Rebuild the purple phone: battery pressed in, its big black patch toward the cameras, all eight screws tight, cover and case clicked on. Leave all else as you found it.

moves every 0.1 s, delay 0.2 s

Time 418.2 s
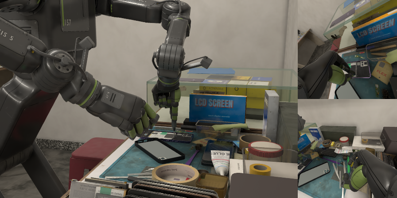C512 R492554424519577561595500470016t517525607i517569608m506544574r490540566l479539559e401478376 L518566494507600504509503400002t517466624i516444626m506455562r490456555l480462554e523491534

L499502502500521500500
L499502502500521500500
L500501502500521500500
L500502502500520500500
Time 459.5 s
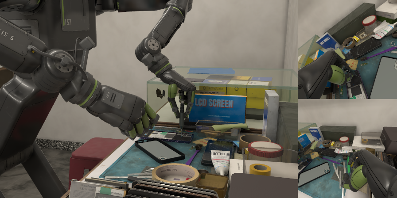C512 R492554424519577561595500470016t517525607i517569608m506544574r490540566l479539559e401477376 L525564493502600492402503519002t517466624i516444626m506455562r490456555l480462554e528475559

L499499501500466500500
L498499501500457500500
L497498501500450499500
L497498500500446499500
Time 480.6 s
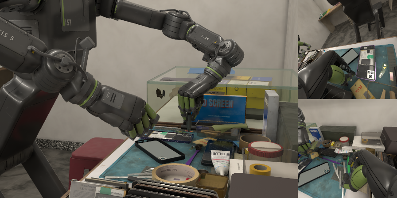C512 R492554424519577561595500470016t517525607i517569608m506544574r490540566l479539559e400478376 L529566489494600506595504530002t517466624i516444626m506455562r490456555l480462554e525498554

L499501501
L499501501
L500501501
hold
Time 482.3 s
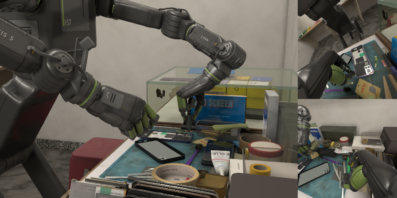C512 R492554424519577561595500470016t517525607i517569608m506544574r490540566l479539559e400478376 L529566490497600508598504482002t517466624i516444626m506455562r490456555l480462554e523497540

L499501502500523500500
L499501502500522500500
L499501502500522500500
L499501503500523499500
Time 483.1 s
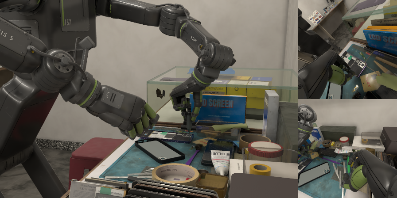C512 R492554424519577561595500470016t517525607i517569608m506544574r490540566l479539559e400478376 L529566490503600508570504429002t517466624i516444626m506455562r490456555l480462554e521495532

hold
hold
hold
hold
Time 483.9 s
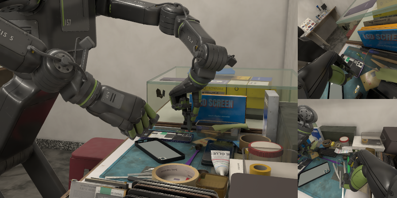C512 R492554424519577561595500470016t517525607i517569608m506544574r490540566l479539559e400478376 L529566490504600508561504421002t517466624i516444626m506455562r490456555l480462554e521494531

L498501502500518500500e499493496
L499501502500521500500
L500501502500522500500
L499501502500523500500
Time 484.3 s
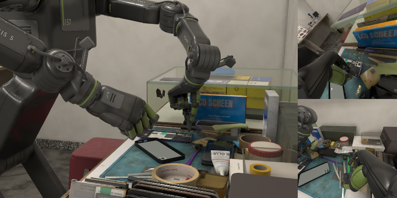C512 R492554424519577561595500470016t517525607i517569608m506544574r490540566l479539559e401477376 L529566491506600507544504410002t517466624i516444626m506455562r490456555l480462554e521492530

L499501502500523500500
L499501503500522500500
L499501503500522501500
L500500502500523500500
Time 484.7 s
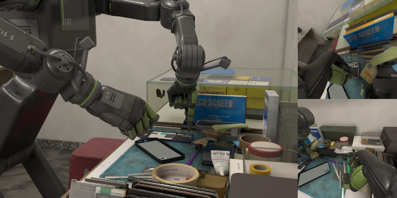C512 R492554424519577561595500470016t517525607i517569608m506544574r490540566l479539559e401477376 L529566491508600505508504400002t517466624i516444626m506455562r490456555l480462554e521488530

L500500502500523500500
L499500502500522500500
L499500502500522500500
L500500502500522500500
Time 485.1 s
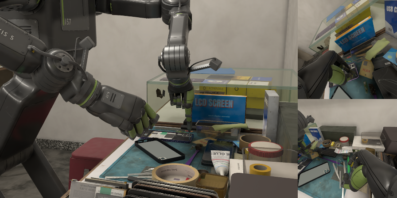C512 R492554424519577561595500470016t517525607i517569608m506544574r490540566l479539559e401477376 L529566491508600502479504402002t517466624i516444626m506455562r490456555l480462554e522486531

L500500502500519500500
L500500502500516500500
L499500502500509500500
L499500502500503500500
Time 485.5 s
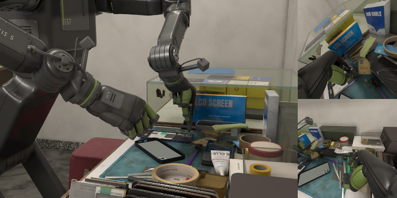C512 R492554424519577561595500470016t517525607i517569608m506544574r490540566l479539559e401477376 L529567491509600499449504414002t517466624i516444626m506455562r490456555l480462554e524482533

hold
hold
hold
hold
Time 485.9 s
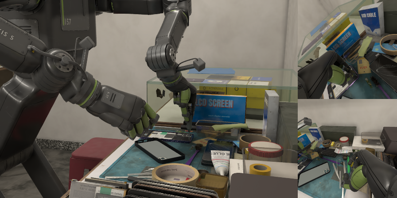C512 R492554424519577561595500470016t517525607i517569608m506544574r490540566l479539559e401477376 L529567491509600499446504416002t517466624i516444626m506455562r490456555l480462554e524481533

hold
hold
hold
hold
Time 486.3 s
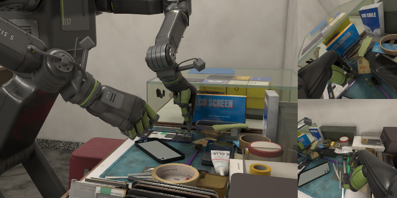C512 R492554424519577561595500470016t517525607i517569608m506544574r490540566l479539559e401477376 L529567491509600499446504416002t517466624i516444626m506455562r490456555l480462554e524481533

hold
L500498501
L500496501
L500493501
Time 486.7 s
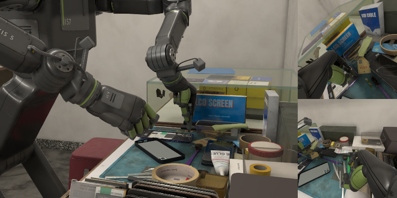C512 R492554424519577561595500470016t517525607i517569608m506544574r490540566l479539559e401477376 L529566491509600499446504416002t517466624i516444626m506455562r490456555l480462554e524481533

L499492501500499500500
L499494501500492500500
L500497501500484500500
L499499500500475500500
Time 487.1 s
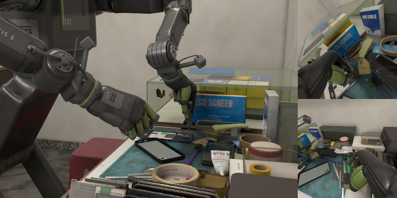C512 R492554424519577561595500470016t517525607i517569608m506544574r490540566l479539559e401477376 L529564491509600499448504415002t517466624i516444626m506455562r490456555l480462554e524480534

L499499500500467500500
L499498499500456500500
L499498499500449500500
L499499499500447500500
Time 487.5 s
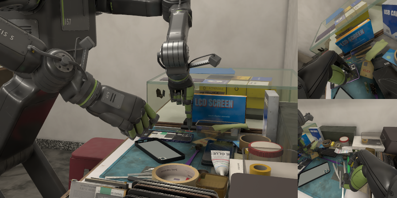C512 R492554424519577561595500470016t517525607i517569608m506544574r490540566l479539559e401477376 L529564491508600503488504401002t517466624i516444626m506455562r490456555l480462554e523484531

L499499500500446500500
L500499500500446500500
L500500500500446500500
L500501500499446499500
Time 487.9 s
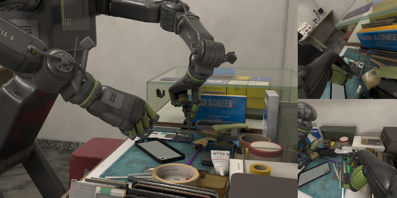C512 R492554424519577561595500470016t517525607i517569608m506544574r490540566l479539559e401477376 L529564490503600508563505422002t517466624i516444626m506455562r490456555l480462554e521491530

L501500501500448499500
L501500501500453500500
L500500501499461500500
L500500501499471499500
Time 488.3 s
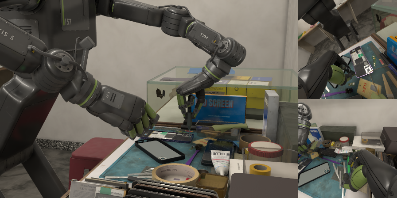C512 R492554424519577561595500470016t517525607i517569608m506544574r490540566l479539559e401477376 L529564489497600509599504490002t517466624i516444626m506455562r490456555l480462554e523495540

L500499500500479500500
L499499501500489500500
L499499501
hold
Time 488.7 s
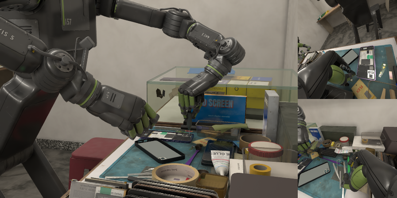C512 R492554424519577561595500470016t517525607i517569608m506544574r490540566l479539559e401477376 L530564489493600507595504530002t517466624i516444626m506455562r490456555l480462554e525497553

hold
L499501502
L499503502
L500503502
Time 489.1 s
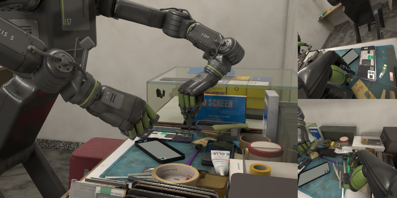C512 R492554424519577561595500470016t517525607i517569608m506544574r490540566l479539559e401477376 L529564489494600506595504530002t517466624i516444626m506455562r490456555l480462554e525497553

L500502501
L499502501
hold
L499501501
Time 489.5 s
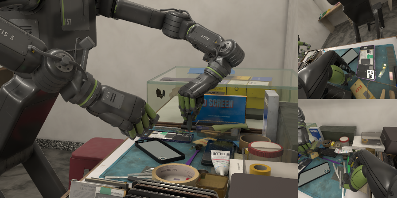C512 R492554424519577561595500470016t517525607i517569608m506544574r490540566l479539559e401477376 L530566489494600506595504530002t517466624i516444626m506455562r490456555l480462554e525498553

hold
hold
hold
hold
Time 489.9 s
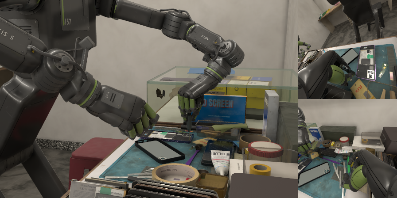C512 R492554424519577561595500470016t517525607i517569608m506544574r490540566l479539559e401477376 L529566489494600506595504530002t517466624i516444626m506455562r490456555l480462554e525498553

L499501502500506500500
L499501502500513500500
L499501502500518500500
L498501502500521500500
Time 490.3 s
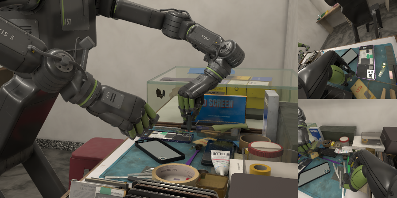C512 R492554424519577561595500470016t517525607i517569608m506544574r490540566l479539559e401477376 L529566489494600507597504524002t517466624i516444626m506455562r490456555l480462554e525498552

L498501502500523500500
L499501502500523500500
L499501502500523500500
L499501502500522500500
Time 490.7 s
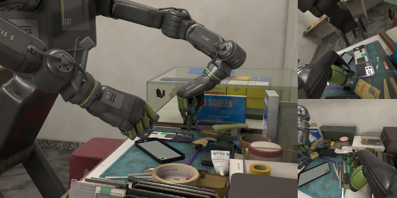C512 R492554424519577561595500470016t517525607i517569608m506544574r490540566l479539559e401477376 L529566489496600508600504494002t517466624i516444626m506455562r490456555l480462554e524497544

L499501502500522500500
L499501503500523500500
L499501503500523500500
L499501502501523500500
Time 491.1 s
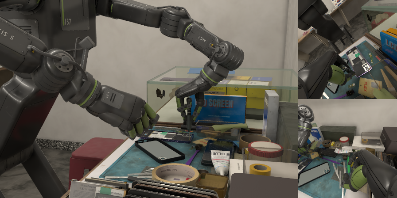C512 R492554424519577561595500470016t517525607i517569608m506544574r490540566l479539559e401477376 L529566490499600508593504463002t517466624i516444626m506455562r490456555l480462554e522496537

L499501502501523500500
L499501502500522500500
L499501502500520500500
L499501502500516500500
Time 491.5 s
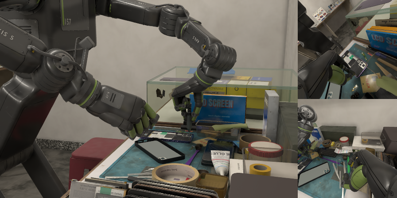C512 R492554424519577561595500470016t517525607i517569608m506544574r490540566l479539559e401477376 L529566490501600509575505434002t517466624i516444626m506455562r490456555l480462554e521495532

L499501502500510500500
hold
hold
hold
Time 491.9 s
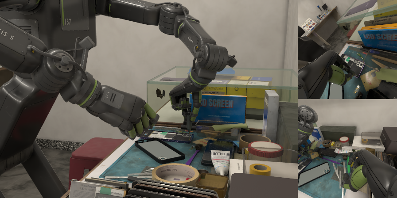C512 R492554424519577561595500470016t517525607i517569608m506544574r490540566l479539559e401477376 L529566490503600508561505421002t517466624i516444626m506455562r490456555l480462554e520494530

hold
hold
hold
hold
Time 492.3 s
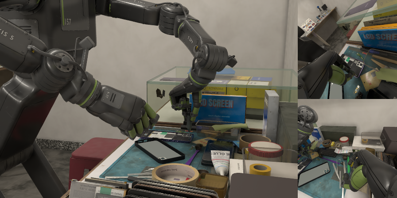C512 R492554424519577561595500470016t517525607i517569608m506544574r490540566l479539559e401477376 L529566490503600508561505421002t517466624i516444626m506455562r490456555l480462554e520494530

hold
hold
hold
L499501502499506500500
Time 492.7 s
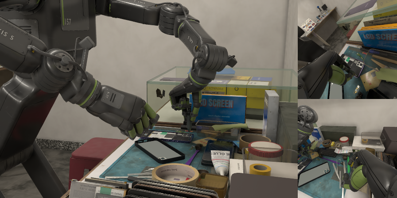C512 R492554424519577561595500470016t517525607i517569608m506544574r490540566l479539559e401477376 L529566490503600509561505421002t517466624i516444626m506455562r490456555l480462554e520494530

L499501502499513500500
L499501502500518500500
L499501502500521500500
L499501502500523500500
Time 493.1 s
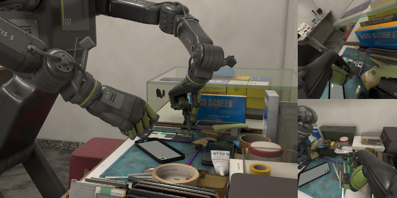C512 R492554424519577561595500470016t517525607i517569608m506544574r490540566l479539559e401477376 L529566490504600507551504414002t517466624i516444626m506455562r490456555l480462554e521493530

L500501502500523500500
L500501502500522500500
L499500502500522500500
L499501503500523500500e502490499
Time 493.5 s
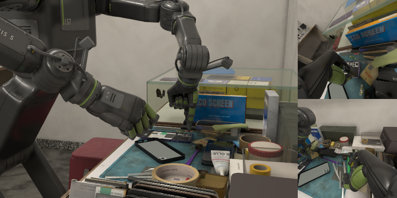C512 R492554424519577561595500470016t517525607i517569608m506544574r490540566l479539559e401477376 L529566491507600506520504402002t517466624i516444626m506455562r490456555l480462554e521490529

L500501502500523500500
L500500502500522500500
L500500502500522500500
L500501503500522500500
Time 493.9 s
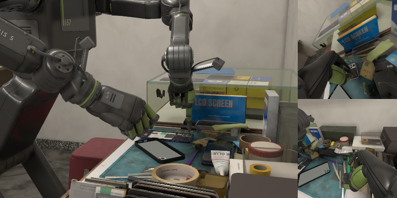C512 R492554424519577561595500470016t517525607i517569608m506544574r490540566l479539559e401478376 L529566491508600503487504401002t517466624i516444626m506455562r490456555l480462554e522486530

L500500502500522500500
L500500502500520500500
L499501502500516500500
L499500502500509500500
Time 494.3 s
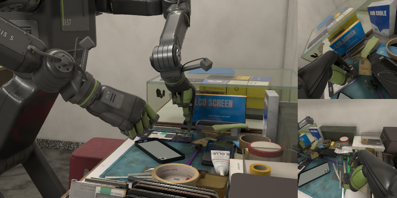C512 R492554424519577561595500470016t517525607i517569608m506544574r490540566l479539559e401477376 L529566491509600501457504410002t517466624i516444626m506455562r490456555l480462554e523483532

hold
L500501501500501500500
hold
L499500501
